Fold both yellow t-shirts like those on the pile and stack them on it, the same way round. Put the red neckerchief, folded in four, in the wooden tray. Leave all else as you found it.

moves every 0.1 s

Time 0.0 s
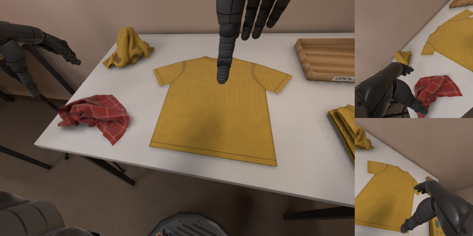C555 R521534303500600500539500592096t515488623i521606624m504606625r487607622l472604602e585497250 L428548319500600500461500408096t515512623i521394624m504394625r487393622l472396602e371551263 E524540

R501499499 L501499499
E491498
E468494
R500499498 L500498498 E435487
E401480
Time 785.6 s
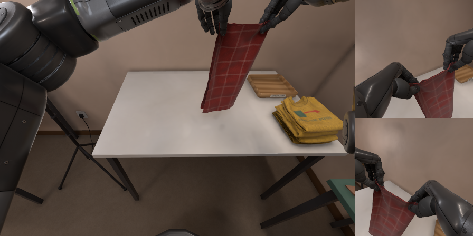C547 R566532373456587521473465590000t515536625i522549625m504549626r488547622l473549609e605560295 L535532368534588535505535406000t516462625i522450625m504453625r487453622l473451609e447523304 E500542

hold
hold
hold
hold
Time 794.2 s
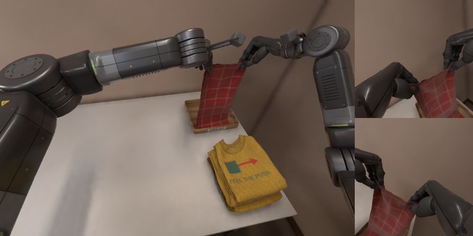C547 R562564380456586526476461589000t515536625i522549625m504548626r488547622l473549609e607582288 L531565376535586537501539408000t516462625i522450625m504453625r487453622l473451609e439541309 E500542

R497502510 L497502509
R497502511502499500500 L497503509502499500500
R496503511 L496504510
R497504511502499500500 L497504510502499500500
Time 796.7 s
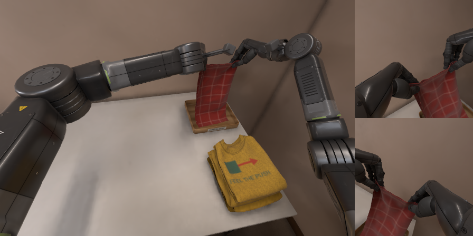C547 R560570393454583531473454585000t515536625i522549625m504548626r488547622l473549609e599582293 L529571388532584545505546411000t516462625i522450625m504453625r487453622l473451609e443546309 E500542

R501494489 L501493490499501500500
R501492486499501500500 L500492488499501500500
R501492485499501499500 L500492487498501500500
R501492485498501499500 L501492486498501500500
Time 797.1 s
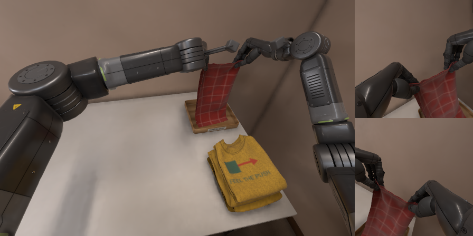C547 R561568388456584530474455586000t515536625i522549625m504548626r488547622l473549609e602583291 L530568383533584543503544410000t516462625i522450625m504453625r487453622l473451609e441545309 E500542

R501492486 L501492486498501500500
R502491486498501500500 L501492486499501499500
R501491485498501500500 L501491487498501499500e498492499
R501490484498501500500 L501491487498501500500
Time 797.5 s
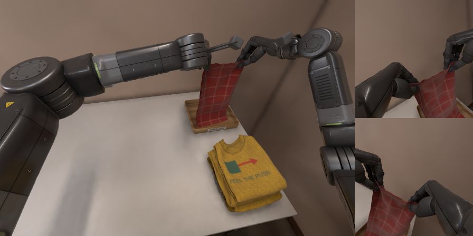C547 R562565382456585529476458587000t515536625i522549625m504548626r488547622l473549609e605583289 L531565378534585540502542409000t516462625i522450625m504453625r487453622l473451609e440543309 E500542

R502491485498501499500 L501491486498502500500
R502491485498501500500 L501492486498502500500
R501491485498501500500 L501491487498502500500
R501491485498501500500 L501491487498501499500
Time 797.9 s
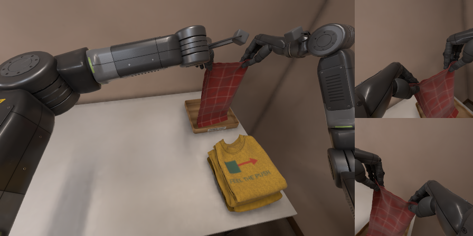C547 R563562377457586527477460589000t515536625i522549625m504548626r488547622l473549609e608582287 L532562373535586537500539408000t516462625i522450625m504453625r487453622l473451609e439540309 E500542

R502491485498501499500 L502491486498501499500
R501492485498501499500 L501492487498501500500
R501492485498502499500 L501492487498502500500
R501493486498502500500 L501493488498502500500
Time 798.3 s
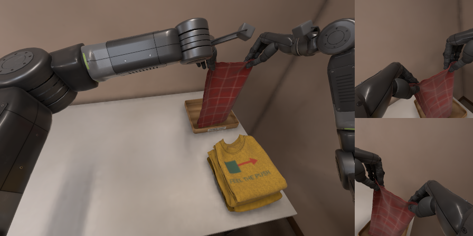C547 R564559371458587526479463590000t515536625i522549625m504548626r488547622l473549609e610581286 L533559368536587534498537407000t516462625i522450625m504453625r487453622l473451609e438539308 E500542

R501494487498501500500 L500494489
R500495490 L500495492499501500500
R500496493499501500500 L500496494
hold
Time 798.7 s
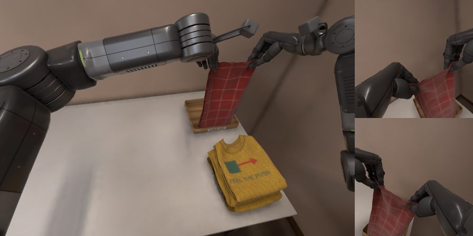C547 R565558368458587525480464591000t515536625i522549625m504548626r488547622l473549609e612580284 L533558365536587532497535407000t516462625i522450625m504453625r487453622l473451609e438538308 E500542

R499498498 L499498498
L499499498
hold
hold
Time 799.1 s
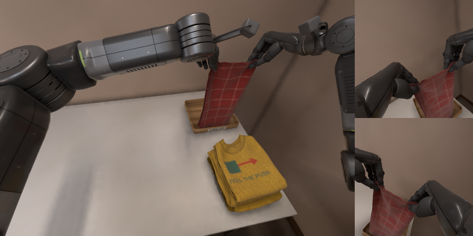C547 R565558368458587525480465591000t515536625i522549625m504548626r488547622l473549609e612580284 L533558365536587532497535407000t516462625i522450625m504453625r487453622l473451609e438538308 E500542

hold
hold
hold
R499503498 L499504499e500500500
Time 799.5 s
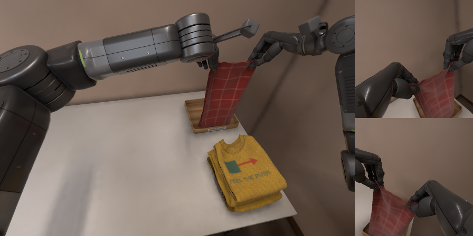C547 R565558368458587525480464591000t515536625i522549625m504548626r488547622l473549609e612580284 L533558365536587532497535407000t516462625i522450625m504453625r487453622l473451609e438538308 E500542

R499508498 L499508499e499501500
R499510501 L498509500
R498509504501500500500 L498508503501500500500
R497508506 L497508506
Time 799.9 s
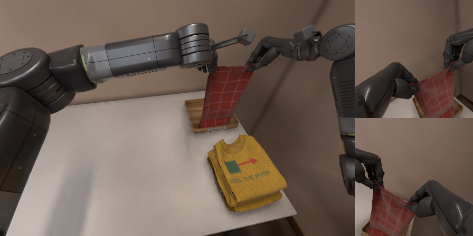C547 R564561368458587525480464591000t515536625i522549625m504548626r488547622l473549609e612583283 L533562365536587532497536407000t516462625i522450625m504453625r487453622l473451609e438539308 E500542

R497507507502499500500 L497507508502500500500
R497506508 L497507508
R498506508501499500500 L498507507501499499500
R498506508501499500500 L497506506501499500500
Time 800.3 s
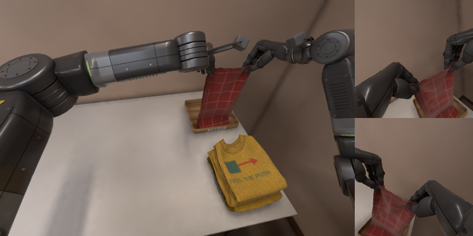C547 R564565372458587526479463590000t515536625i522549625m504548626r488547622l473549609e611584284 L533565369536587534498537407000t516462625i522450625m504453625r487453622l473451609e438541309 E500542

R497506508 L497506506501499500500
R497506508501499500500 L497505507502499500500
R497506508502499500500 L498506507
R497506508 L498506507501499500500
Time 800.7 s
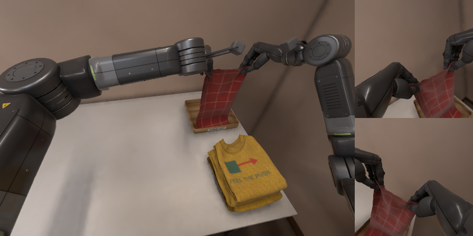C547 R563568376457586527478461589000t515536625i522549625m504548626r488547622l473549609e609585284 L532568373536586536499539408000t516462625i522450625m504453625r487453622l473451609e438543309 E500542

R497506508 L497506507501499500500
R497505508501499500500 L497505507502499500500
R497505508502499500500 L497506507502499500500
R497505508502499500500 L498506507
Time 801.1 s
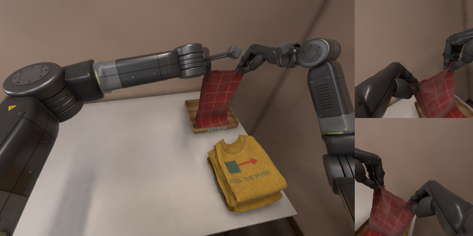C547 R562570380457586528477459588000t515536625i522549625m504548626r488547622l473549609e607586286 L531571376535586538500541409000t516462625i522450625m504453625r487453622l473451609e439545309 E500542

R498506508 L498506507501499500500
R498506508502499500500 L498505507502499500500
R498506508 L497506507502499500500e502501500
R497506508502499500500 L497507507502499500500e502501500
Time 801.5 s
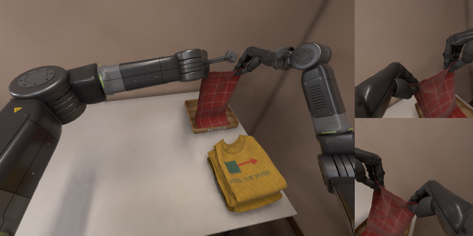C547 R562574384456585529476458587000t515536625i522549625m504548626r488547622l473549609e605587287 L531574380534585540501543410000t516462625i522450625m504453625r487453622l473451609e439547309 E500542

R497505508502499500500 L497506507502499500500e502503500
R497507508503499500500 L498507506502499500500e504507501
R498507508 L498506507502499500500
R498506508502500501500 L497506507502499500500
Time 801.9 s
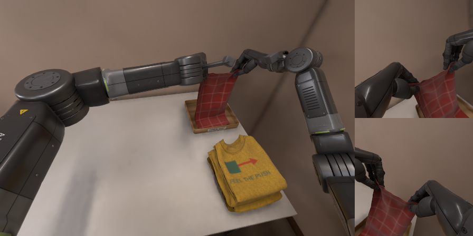C547 R561577387456584531475455586000t515536625i522549625m504548626r488547622l473549609e603589287 L530577383534584543502545411000t516462625i522450625m504453625r487453622l473451609e440549310 E500542

R498505508502500501500 L497506507502499500500
R497506507503499500500 L497506507503499500500
R497506507 L498506506
R497503504 L498503504
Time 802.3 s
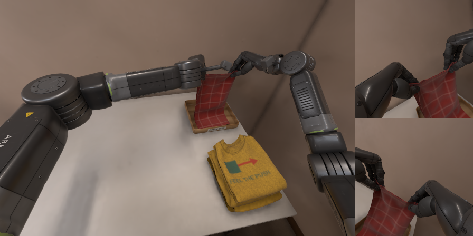C547 R560580391455583533474453584000t515536625i522549625m504548626r488547622l473549609e601589288 L530580386533583546503547412000t516462625i522450625m504453625r487453622l473451609e441552310 E500542

hold
hold
hold
hold
